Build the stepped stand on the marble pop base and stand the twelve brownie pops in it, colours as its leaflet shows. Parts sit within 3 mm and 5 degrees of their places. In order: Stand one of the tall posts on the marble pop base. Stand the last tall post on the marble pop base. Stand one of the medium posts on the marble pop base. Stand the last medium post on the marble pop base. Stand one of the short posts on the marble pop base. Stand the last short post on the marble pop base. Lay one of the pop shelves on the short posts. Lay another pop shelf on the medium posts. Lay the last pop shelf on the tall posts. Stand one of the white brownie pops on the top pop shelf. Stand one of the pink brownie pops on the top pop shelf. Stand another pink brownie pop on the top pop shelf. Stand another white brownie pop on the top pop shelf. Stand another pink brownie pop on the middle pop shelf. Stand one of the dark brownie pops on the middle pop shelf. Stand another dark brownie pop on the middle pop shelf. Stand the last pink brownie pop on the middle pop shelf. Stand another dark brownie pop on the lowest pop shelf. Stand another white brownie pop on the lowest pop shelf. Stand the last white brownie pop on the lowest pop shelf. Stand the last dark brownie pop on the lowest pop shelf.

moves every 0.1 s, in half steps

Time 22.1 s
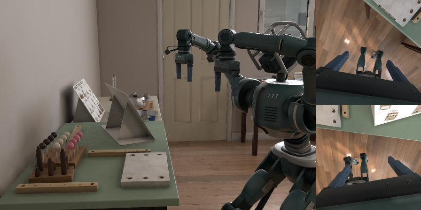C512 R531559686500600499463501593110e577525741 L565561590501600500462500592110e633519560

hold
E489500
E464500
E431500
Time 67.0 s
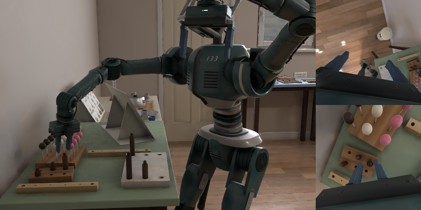C512 R402614584481596520573500568034e447539636 L529517480490598482411500547110e603491505

R502546500
R500546500
R500540500
R500528500
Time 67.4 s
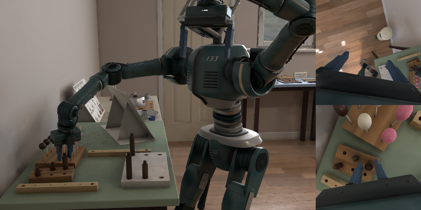C512 R403624584481596520573500568034e447544634 L529517480490598482411500547110e603491505

R500514500
hold
hold
R500500500500500500480
hold
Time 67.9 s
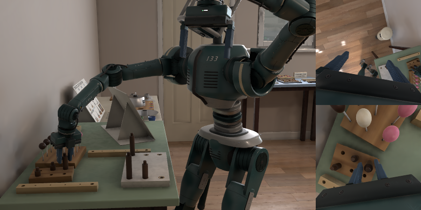C512 R403625584481596520573500568032e448545634 L529517480490598482411500547110e603491505

hold
hold
hold
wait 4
R500498500
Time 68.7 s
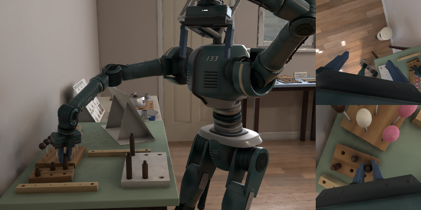C512 R403625584481596520573500568021e448545634 L529517480490598482411500547110e603491505

R500492500
R500486500
R500478500
R500472500
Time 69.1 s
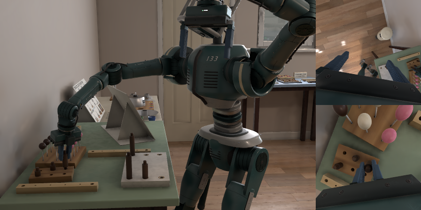C512 R403623584481596520573500568021e447543634 L529517480490598482411500547110e603491505

R510462500500504500500
R528448501500508500500
R554444506500514500500e490450531 Le498500500
R580452509500522498500e494450533
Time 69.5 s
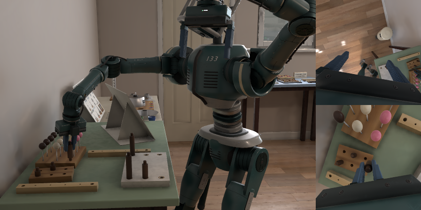C512 R408613584482596521577501564021e446536639 L529517480490598482411500547110e603491505

R599466512500528498500
R607478514500530498500
R609486518500530498500
R610488522500532498500
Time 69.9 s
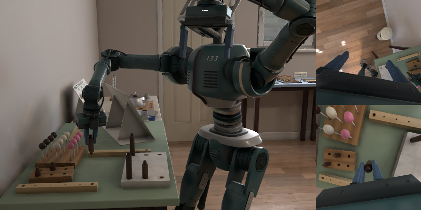C512 R433608588487596524589500545021e445530645 L529517480490598482411500547110e603491505

R608488530500532498500
R603488539500532500500
R601488549500532500500e500484535
R595490556500532498500e499486536
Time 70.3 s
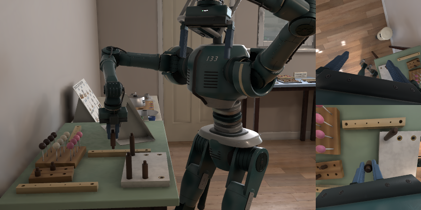C512 R452605596492596526597501526021e444527652 L529517480490598482411500547110e603491505

R590490563500532498500e500488543
R587490571500532498500
R580498574500530498500
R576510573502530498500
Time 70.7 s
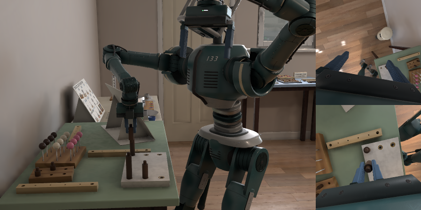C512 R471604612499596527600500502021e445525662 L529517480490598482411500547110e603491505

R567532567502528498500
R555554555500522498500
R536564535500514500500e497530506
R519562518
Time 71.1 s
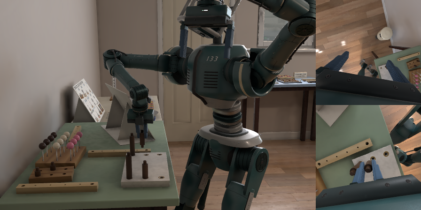C512 R481615623503596527599500488021e444531667 L529517480490598482411500547110e603491505

R507546507500502500500
hold
R500504500
hold
hold
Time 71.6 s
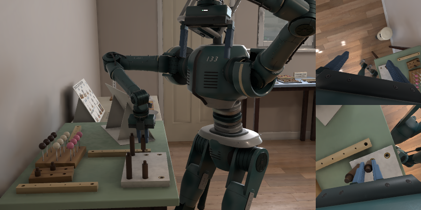C512 R482619623503596527599500487021e444534666 L529517480490598482411500547110e603491505

R511506498
R521512498500500498500
R518516499
R506518501
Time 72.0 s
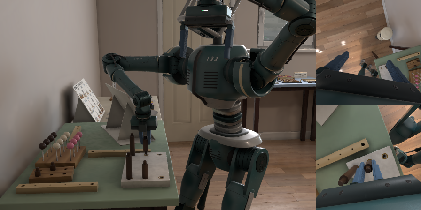C512 R484620623504596527599499487021e444536664 L529517480490598482411500547110e603491505

R498518500
R498518498
R498518498
R498516500
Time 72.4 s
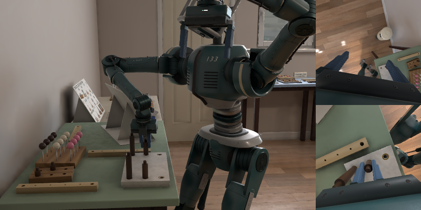C512 R484625623504596527599499487021e444538663 L529517480490598482411500547110e603491505

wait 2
R498504500
hold
R498504500500500500513
hold
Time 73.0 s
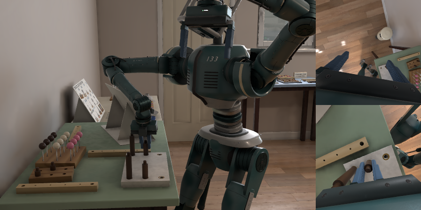C512 R484625622505596528599499487021e444538662 L529517480490598482411500547110e603491505

hold
hold
hold
hold
R500498500
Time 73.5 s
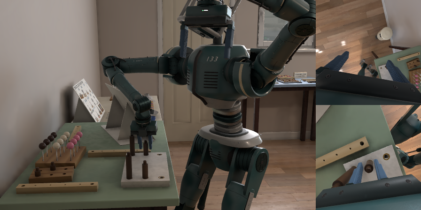C512 R484626622504596528599499487034e444538662 L529517480490598482411500547110e603491505

R500492498
R500480498
R498454498500498500500
R494428497500496500500e503456515
